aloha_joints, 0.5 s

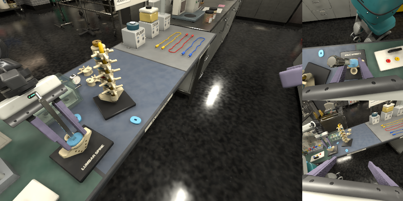R joints 52 77 -8 121 -58 85 14, 373 -229 298, 34 66 -67, 66 -68 -33, 128. L joints 83 76 -77 122 -65 87 -67, 320 240 92, -17 -38 -91, -92 40 0, 43. Torso joints 372. Base. Head 5 46. Camera 150 7 442, 69 6 -72, 9 -100 0
[1.457, 1.334, -1.335, 2.137, -1.133, 1.524, -1.165, 0.33, 0.904, 1.347, -0.139, 2.116, -1.016, 1.487, 0.237, 1.00, 0.372, 0.000, 0.000, 0.000, 0.088, 0.806]

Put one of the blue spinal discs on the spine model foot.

[1.454, 1.335, -1.337, 2.138, -1.135, 1.521, -1.166, 0.52, 0.900, 1.350, -0.136, 2.117, -1.014, 1.486, 0.236, 0.69, 0.372, 0.000, 0.000, 0.000, 0.088, 0.806]
